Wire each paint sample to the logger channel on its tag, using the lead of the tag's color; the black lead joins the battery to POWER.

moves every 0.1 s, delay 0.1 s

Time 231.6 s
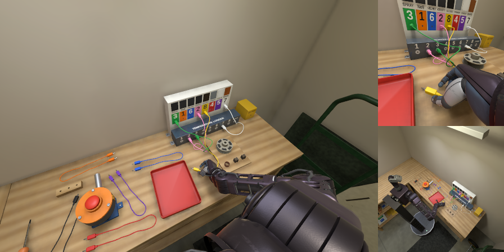C546 R517673343444581519532500595012t513522604i513557605m506537563r492534556l482532550e586600286 E463546

R497507501
hold
hold
hold
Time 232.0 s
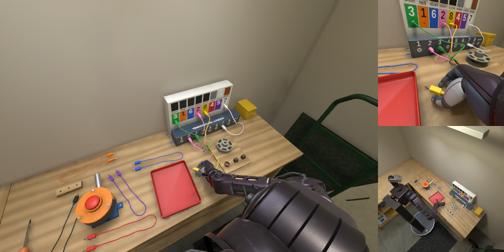C546 R515676344445581519533500595012t513522604i513557605m506537563r492534556l482532550e583603286 E463546

Rt500504500i500495500
hold
Rt499505500i500495500
Rt499504500i500495500
Rt499504500i500495500
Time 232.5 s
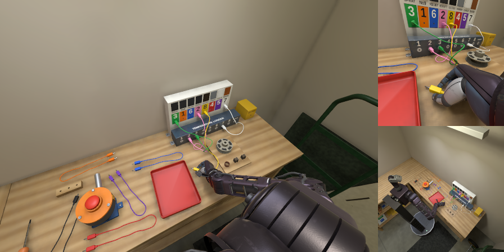C546 R515676344445581519533500595006t513526604i513553606m506537563r492534556l482532550e583603286 E463546

Rt500504500i501494500
Rt500502499i501497499
R502502500t500506498i501493497m500500499r500500499l501501499
Rt500511496i501489496m500500497r500500497l501500498
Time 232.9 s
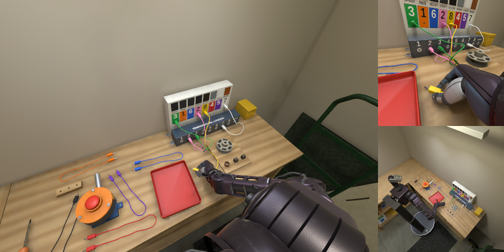C546 R515676344445581519533500595003t514527605i513550606m506537563r492534555l482532550e583603286 E463546

Rt500507498i501494498l501500498
Rt500506499i501496499m500500497r500500497l500500498
Rm500500497l500500498
Rr499500498
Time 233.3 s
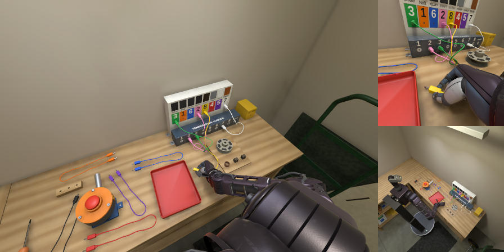C546 R515676344445581519533500594003t514528605i514549605m506537559r492534552l482533547e583603286 E463546

Rt499505498m500500498r499501498l500501499
Rl500501499
hold
hold
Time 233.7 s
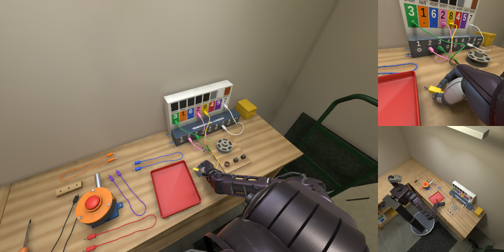C546 R515676344445581519533500595003t513528604i514550606m506537557r491535550l482534546e583603286 E463546

R502487500t500508498i501492497m500500499l500500499
R503472501m500500498r500501498e507484514
R507462505500502500500t501509498i501492497l500501498e510477519
R512460511500504500500t501510497i501491497m500500498e510475519
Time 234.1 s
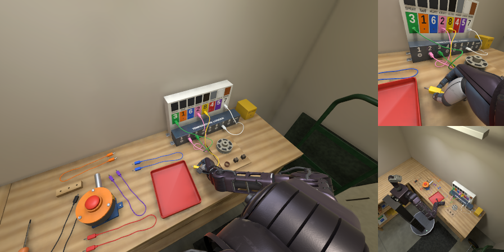C546 R515668345445581519533500594002t513528604i514549605m506537555r491535549l482534545e586599288 E463546

R518464518500507500500t502512496i502489496m500501498r500501499e507477517
R524469524500510500500t501510497i501491497r500501499e504479515
R527474527500512501500t501508498l500500499e502481514
R528475529501512501500
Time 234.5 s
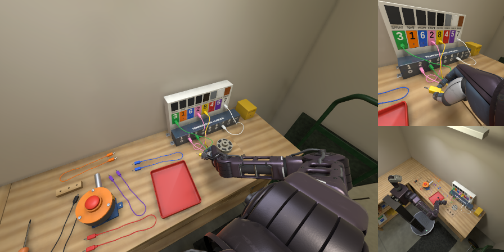C546 R523653353447581525544500590002t513528604i513549605m506538553r491536548l482535543e592587295 E463546

R528475529501512500500i501492497
R529475529500512500500
R529476529500512500500
R529476528500512500500
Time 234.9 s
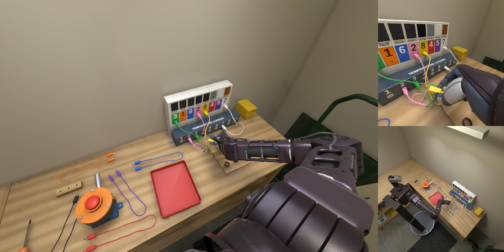C546 R533643366452581534558500581003t513528604i513549605m506538553r491536547l481535543e594576299 E463546

R529475528501512500500
R528475527501512500500
R526478524500511500500
R523482520500509500500
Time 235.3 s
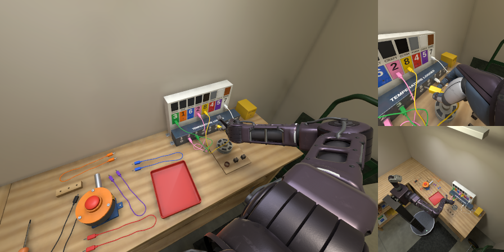C546 R544632378458581542571500570003t513528604i513549605m506538553r491536547l481535543e594567303 E463546

R515490511500505500500
Re496508502
hold
hold
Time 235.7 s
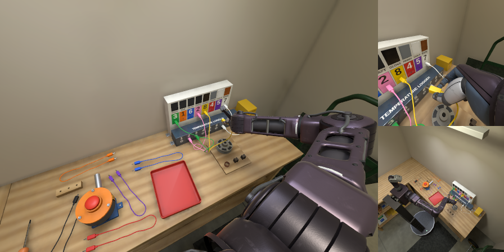C546 R548628382461581544575500566003t513528604i513549605m506538553r491536547l481535543e594564304 E463546

hold
Rt502509497i501492498
B499497500
B498488500
B496475500
